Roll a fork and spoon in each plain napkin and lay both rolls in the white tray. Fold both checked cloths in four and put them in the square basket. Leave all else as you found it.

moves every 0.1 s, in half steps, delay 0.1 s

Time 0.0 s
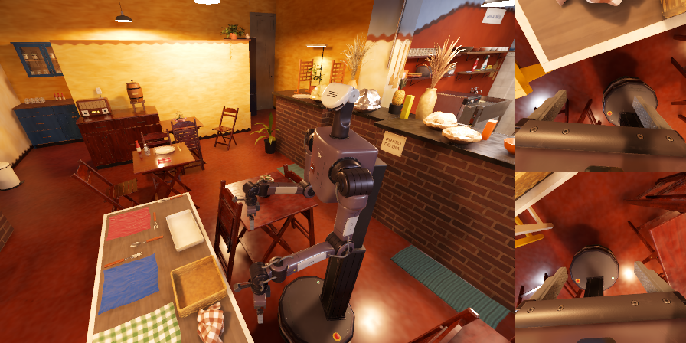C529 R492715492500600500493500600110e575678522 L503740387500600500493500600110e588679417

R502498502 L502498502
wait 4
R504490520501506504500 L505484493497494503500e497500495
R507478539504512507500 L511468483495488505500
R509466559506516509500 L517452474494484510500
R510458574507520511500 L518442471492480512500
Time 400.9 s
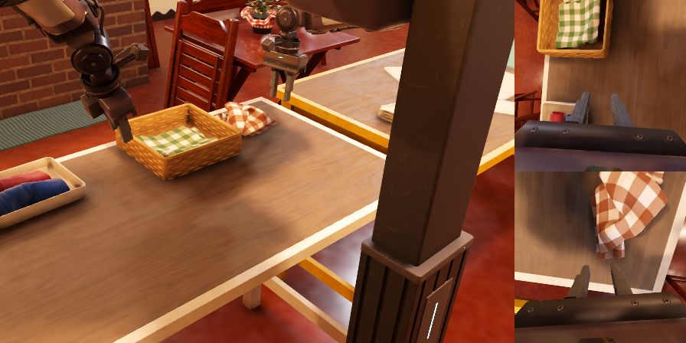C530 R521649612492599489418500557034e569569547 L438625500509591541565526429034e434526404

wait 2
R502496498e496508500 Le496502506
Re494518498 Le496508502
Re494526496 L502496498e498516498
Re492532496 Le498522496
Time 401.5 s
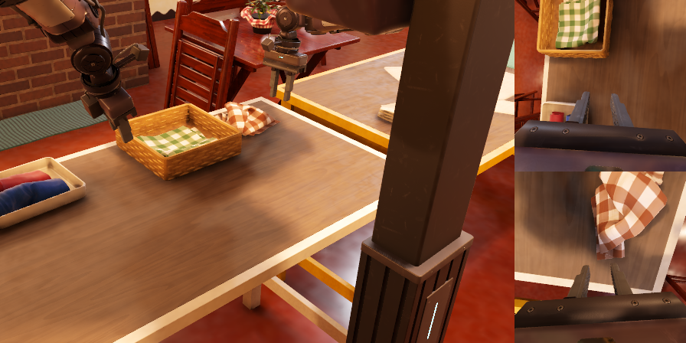C530 R521649612492599489418500557034e568571546 L438625500508591541565527429034e433527404

Re488536496 Le498524496
Re486538496 Le498526496
Re486534496 Le498526498
R500498498e486530498 L502500500e498526498
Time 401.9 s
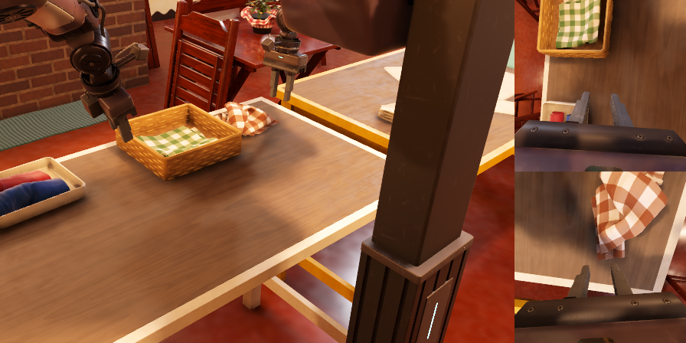C530 R521649612492599489418500557034e567580544 L438625500508591541565526429034e433531402

Re486526500 Le498522500
R502500500e490520500 Le498518502
Re494510502
hold
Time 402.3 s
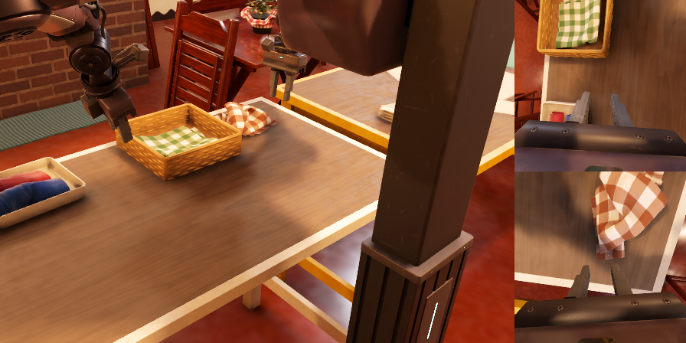C530 R520649612492599489418500557034e564586542 L438625500508591541565526429034e434535401

hold
hold
R500500498 B500500499
R494498496 B500499497
R488498494500498500500 B500499494
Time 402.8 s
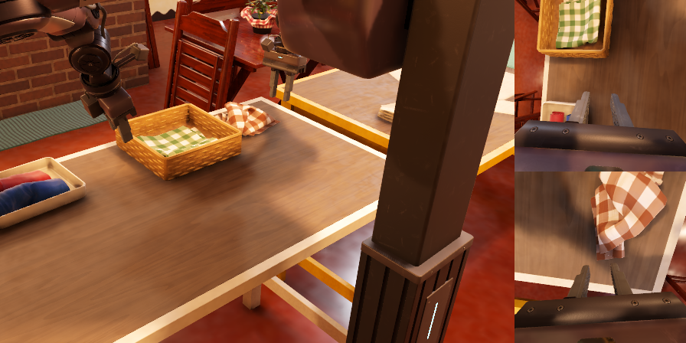C530 R520649612492599489418500557034e564587542 L438625500509591541565526429034e434536401

R480500491500496500500 B500498491
R474500489500494502500 B501498488
R468498487500494502500 B501497486
R462498487500494500500 B500497484
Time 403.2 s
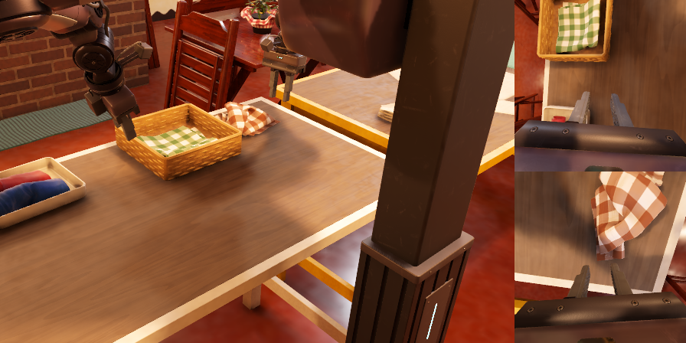C530 R520649612492599489418500557034e565586543 L440625503510591541563526427034e433536404

R459498485500494500500 B500496482
R457498480500492500500 B500496480
R453500480500490500500 B501495479
R451500480500492502500 B501495479
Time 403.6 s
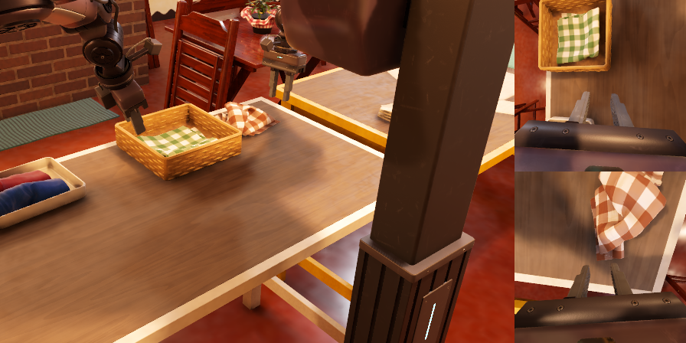C530 R520649612492599489418500557034e568585544 L443625510512591541560526424034e431536412

R451498482500492502500 B500495478
R449498480500490500500 B500496477
R449496478500490500500 B501496478
R453498478500492500500 B501496479
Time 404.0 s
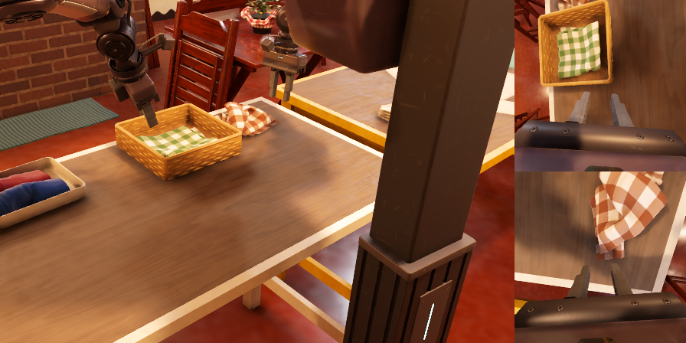C530 R520649612492599489418500557034e571583546 L449625520515591540554526420034e430536422

R455498482500492500500 B500496480
R459500485500494502500 B500496481
R463498485500494502500 B500496483
R469498485500494500500 B500497485
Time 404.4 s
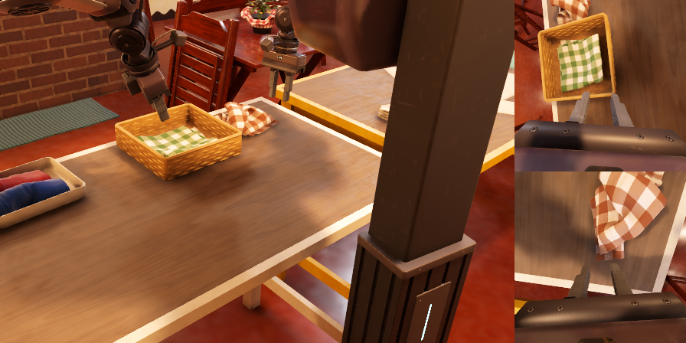C530 R520649612492599489418500557034e574580547 L454625528517591539548526417034e429536431

R474498489500494500500 B500497487
R478496491 B501498490
R484498491500498502500 B501499493
R492498494 B500499496
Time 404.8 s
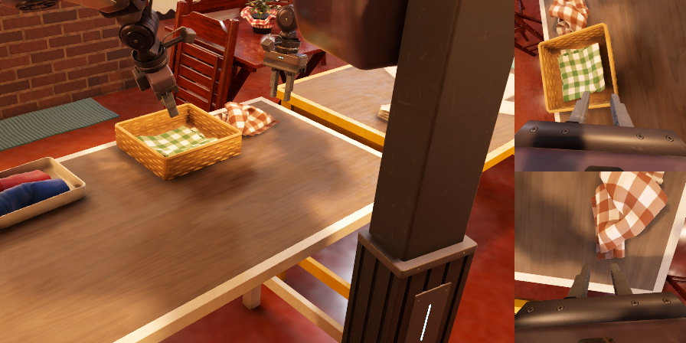C530 R521649612492599488418500557034e575578549 L458625533519591538545526415034e429536437

hold
hold
hold
hold
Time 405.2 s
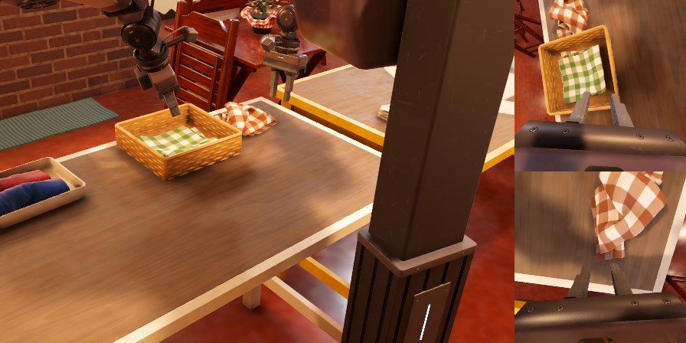C530 R521649612492599489418500557034e576578548 L458625533519591538544526414034e429536439

hold
hold
hold
L504498500500498500500
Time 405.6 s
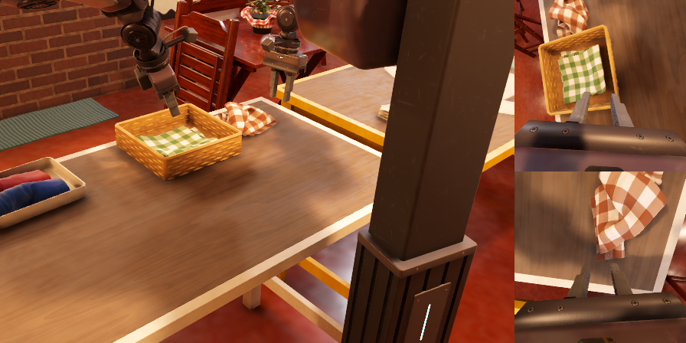C530 R520649612492599489418500557034e575578548 L458625533519591538544526414034e429536439

R506496496500508500500 L508500508498492498500
R510494496500516500500 L511502518498484494500
R514494496500524502500 L517502531498476492500
R516494497498530502500 L521504539496470490500
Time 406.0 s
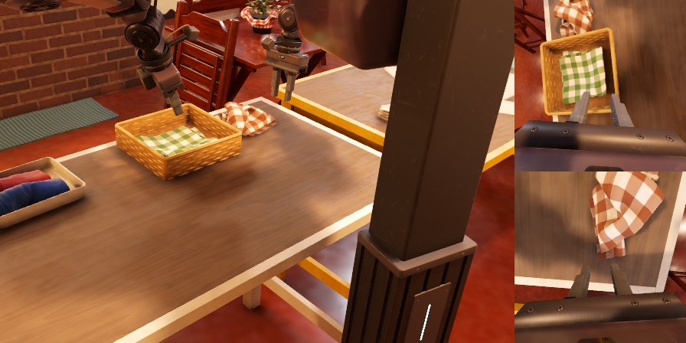C530 R522648612491599489423500564034e576579547 L460625536518590538553524418034e429537441

R518494497498532502500 L523504541494466490500
R518492497500532502500 L521504541494466490500
R518492495500532500500 L521504539496466488500
R516492495498534500500 L521504539496466488500
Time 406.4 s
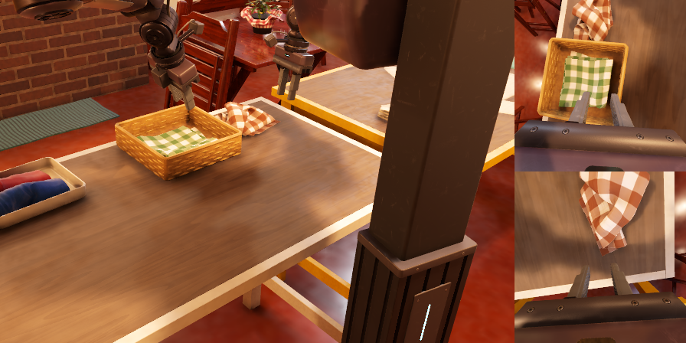C530 R525647611487599491441499581034e577583542 L464627546516591539573516434034e429542449

R516492497498534502500 L523504539496468490500
R516492499500532502500 L523504541496468490500
R518492497500532500500 L523504541494466488500
R516494497500532502500 L521506543496466488500
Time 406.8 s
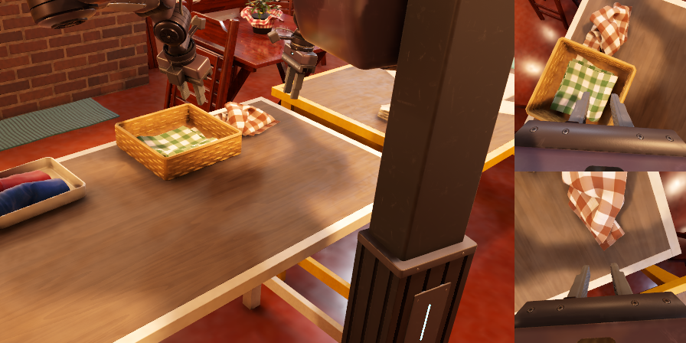C530 R528646611484599494464500593034e578587536 L468628555514590540589506454034e431547458

R514496498500532502500 L520510547498470492500
R510498500500534502500 L520514551498474496500
R508500504500534504500 L522518559500476498500e524520563
R506504504500534504500 L522522563502478500500
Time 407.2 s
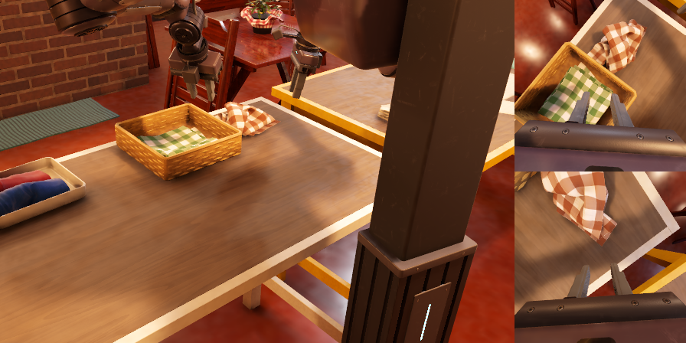C530 R530645611482598498486499599034e580589532 L472630564511591541596500473034e435553468

R506502504500536504500 L522524565502480500500
R506502504500536504500 L520522565502480500500
R506504504500536504500 L520522563504478500500
R506502504502536504500 L520522563504478500500
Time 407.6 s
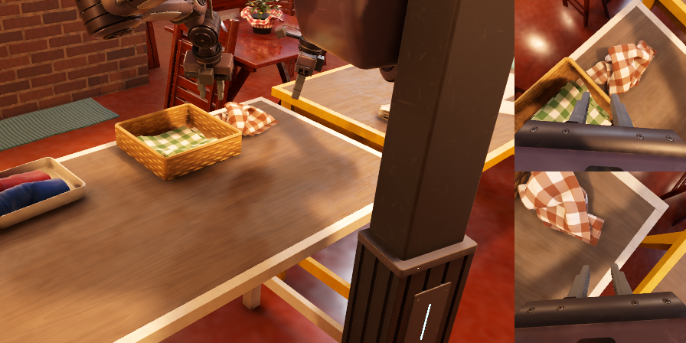C530 R531646613479598504516500599034e581591529 L477637581504590543600500491034e442558481

R506502504502534502500 L520524563502478502500
R504502504500532502500 L520522561502480502500
R504502504500526504500 L516516549502484500500
R504502500500518502500 L511510532502488500500
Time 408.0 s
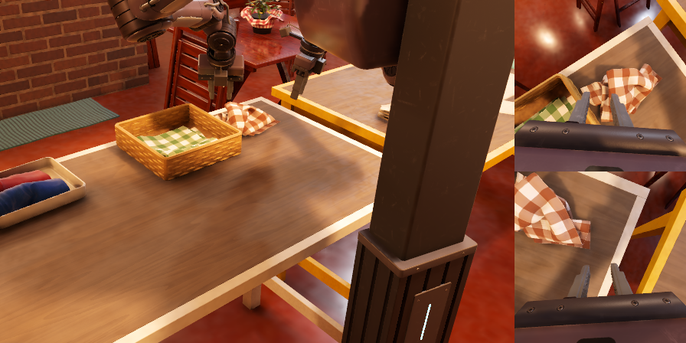C530 R532647614479597510541500591034e582592526 L481642594497589545600500507034e452562493

R502500498500510500500 L506504514
hold
hold
hold
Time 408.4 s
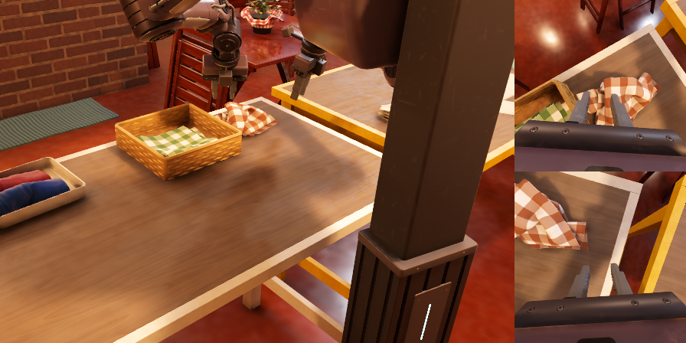C530 R533647614479597511547500588034e583592525 L482643598495589545599500511034e457563497

hold
L502504502
L502512506
L506518510
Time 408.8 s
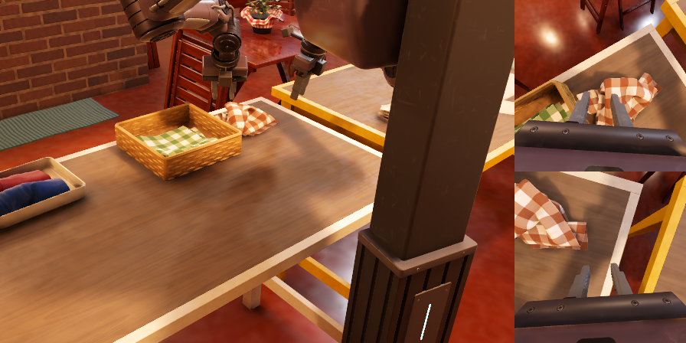C530 R533647614479597511547500588034e583592526 L482644598495589545599500511034e457563498

L506522514
L505524516
L506524514
L506520510
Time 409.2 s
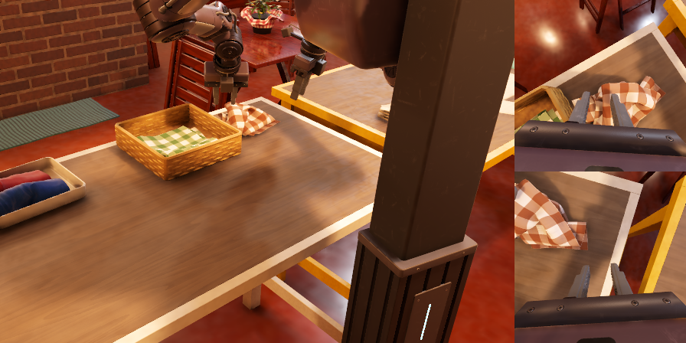C530 R533647614479597511547500588034e583592526 L483650602495589545599500511034e462564501

L504512506
hold
L502500498
hold
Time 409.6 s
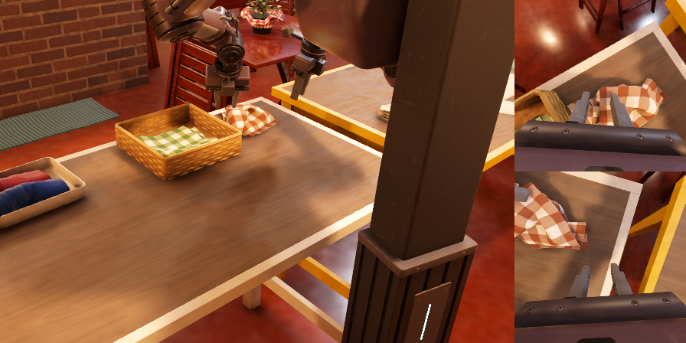C530 R533647614479597511547500588034e583592526 L484652604495589545599500511034e465565503

hold
L500500498
L500504500
L502510502
L502512502
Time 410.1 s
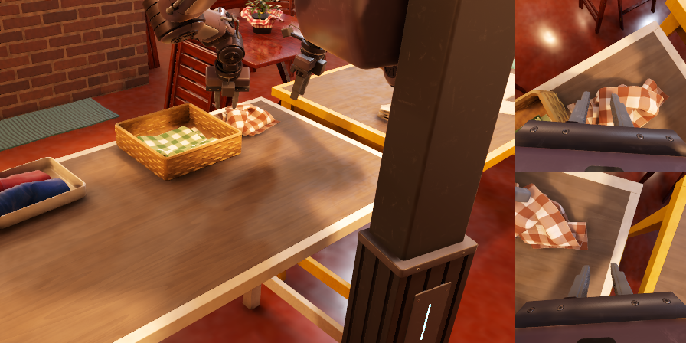C530 R533647614479597511547500589034e583592526 L484653604495589545599500511034e466565503

L504512502
L504512502
L502510502
L502506500
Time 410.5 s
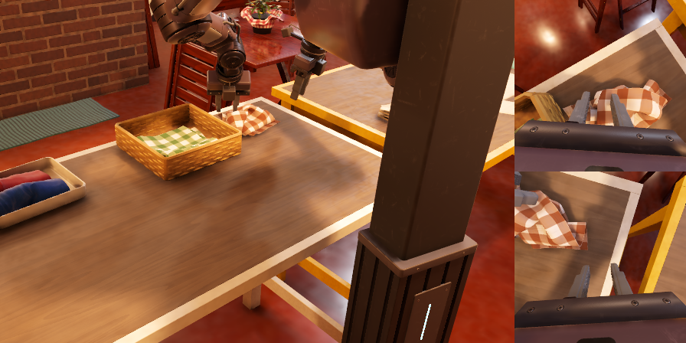C530 R533647614479597511547500589034e583592526 L485656605495589545599500511034e469566505

hold
hold
hold
hold
hold
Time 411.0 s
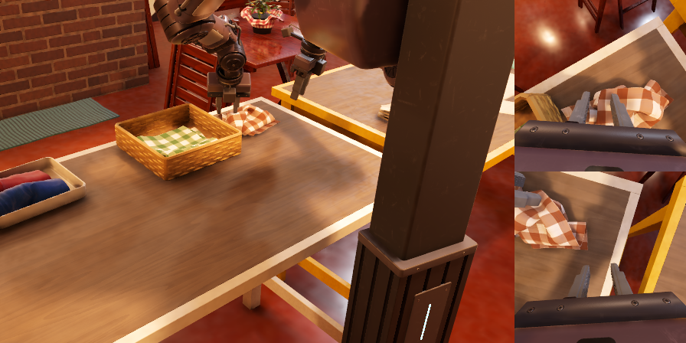C530 R533647614479597511547500589034e583592526 L485657605495589545599500511034e470566505

L498498496
hold
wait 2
L500498498500500496500
L500500498502500494500
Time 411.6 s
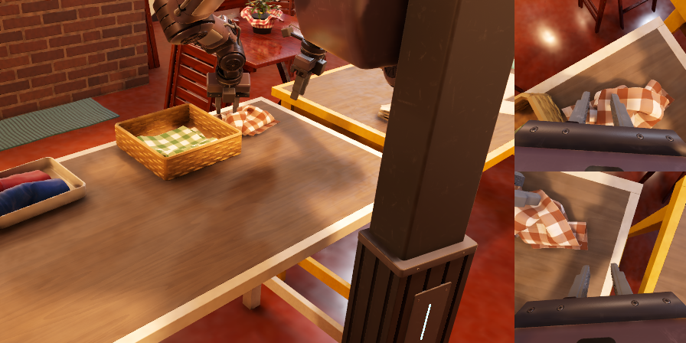C530 R533647614479597511547500589034e583592526 L484657605495589545599500511034e470566505

L500502496502500492500
L502502496502500488500
L502502496500500486500
L500502496500500488500
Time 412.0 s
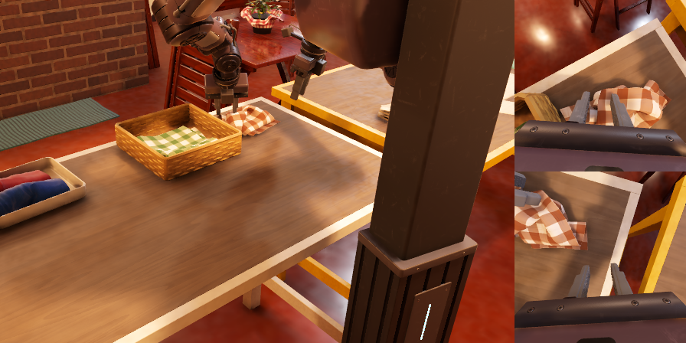C530 R533647614479597511547500589034e583592526 L484658605501589546599494511034e469566504

L502502498502500488500
L500502498502500486500
L502502496502500486500
L502502496502500488500
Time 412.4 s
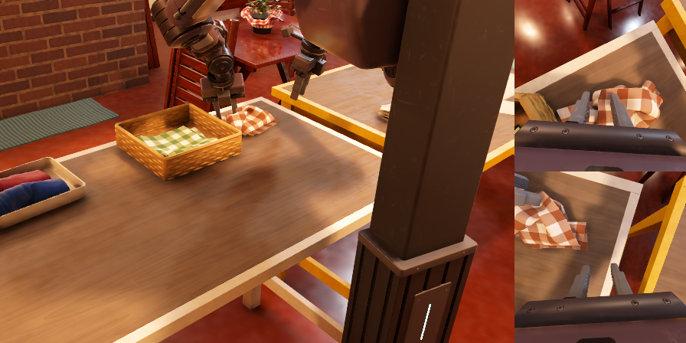C530 R533647614479597511547500589034e583592526 L484659605510588547598484511034e469567504

L500502496500500492500
L500500498500500494500
hold
hold
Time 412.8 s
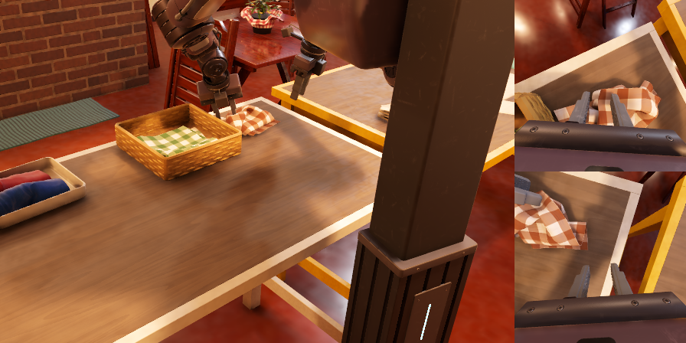C530 R533647614479597511547500589034e583592526 L484660606516587547597477511034e469567504

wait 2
L500498496500500500495
hold
L502496496
hold
